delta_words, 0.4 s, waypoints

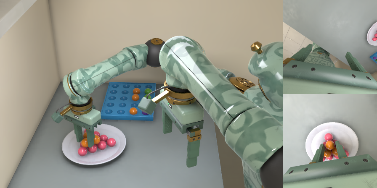R -188 758 930, -1 100 0, -83 -1 56, 36. L 74 531 637, 0 100 0, -36 0 93, 110. Base. Camera 813, -1 53 85, 100 1 0

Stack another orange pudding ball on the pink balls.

R right 1 up 17 away 1 L right 0 B500500500
